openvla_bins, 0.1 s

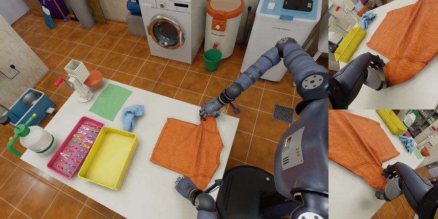R 265 45 1101, 11 53 84, -98 20 0, 55, tips 15 12 124, 21 82 125, 4 81 126, -13 83 121, -28 84 109. L 119 374 917, 13 53 84, 64 60 -48, 49, tips 15 -17 125, 21 -81 125, 4 -81 125, -13 -81 122, -28 -83 109. Base. Camera 1879, -12 -53 -84

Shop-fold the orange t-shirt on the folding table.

128 128 128 128 128 128 144 128 128 128 128 128 128 128 128 128 128 128 128 128 128 128 128 128 128 128 128 128 141 128 130 128 128 128 128 128 128 128 128 128 128 128 128 128 128 128 128
